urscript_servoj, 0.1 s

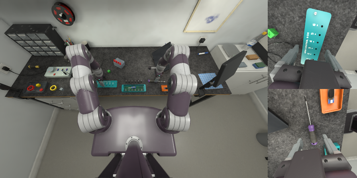R joints 6 52 23 77 6 28 79, 508 -221 84, 0 5 -100, -100 0 0, 71. L joints 16 66 -3 96 0 21 -106, 476 309 66, 0 0 -100, -100 -1 0, 93. Torso joints 751. Base. Head 0 64. Camera 6 0 855, 43 0 -90, 0 -100 0
servoj([0.0973, 0.9047, 0.4027, 1.3392, 0.1025, 0.4951, 1.3830]) # right
rq_move(63) # right
servoj([0.2836, 1.1492, -0.0533, 1.6810, 0.0068, 0.3625, -1.8485]) # left
rq_move(3) # left
set_torso([0.751])
set_base([0.000, 0.000, 0.0000])
set_head([0.0000, 1.1188])

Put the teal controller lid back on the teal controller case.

servoj([0.2844, 1.1831, -0.0471, 1.6549, 0.0073, 0.3489, -1.8498]) # left
